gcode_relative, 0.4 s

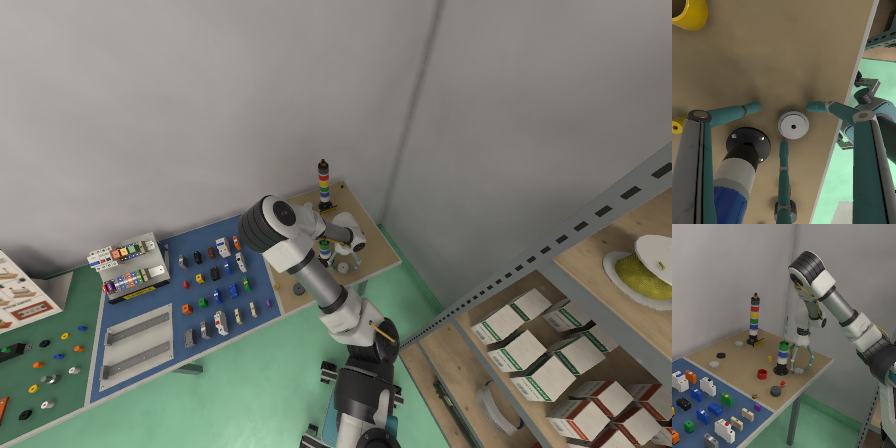R 228 -541 18, 0 0 -100, -30 95 0, 77, tips 0 -46 200, 39 23 199, -39 22 199. Base. Head -74 53. Camera 130 -80 948, 17 -58 -80, -96 -28 0

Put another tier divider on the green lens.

G91 G1 X-0.2 Y0.0 Z-1.6 A0.0 B0.0 C0.0 S77.3
